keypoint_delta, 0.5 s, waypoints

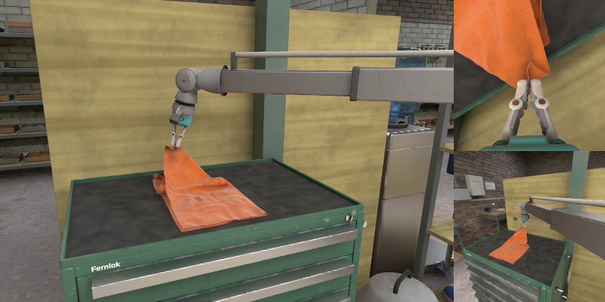R -154 235 1006, -26 96 9, -96 -27 5, 2. Camera 1306, 0 25 97, 100 0 0

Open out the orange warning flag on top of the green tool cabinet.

R631503620556504487564515476
